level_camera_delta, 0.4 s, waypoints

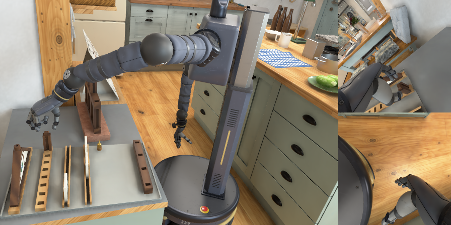R 235 1125 1623, 60 74 -31, -61 67 44, 96, tips 15 -12 123, 21 106 124, 4 106 125, -13 107 122, -28 104 102. L -372 593 884, 0 100 0, 96 0 27, 37, tips 15 -20 124, 24 -73 125, 6 -73 125, -10 -40 66, -21 -39 59. Base. Camera 1413, 6 48 88, 99 -12 0

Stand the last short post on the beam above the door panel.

R500500500 L501540499499500500499t500500500i500500500m500500500r500500500l500500500 B500500500
